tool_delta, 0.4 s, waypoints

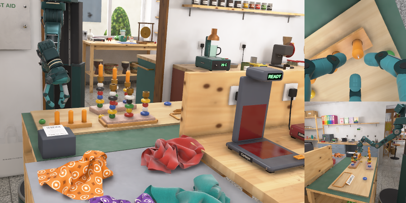R -384 398 1377, 0 100 0, -81 0 58, 31, tips 0 -24 153, 21 12 152, -21 12 152. Base. Camera 525, 2 26 97, 100 -6 0

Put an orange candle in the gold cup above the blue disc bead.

R505503512500500500501t500500500i500500500m500500500 B500500500
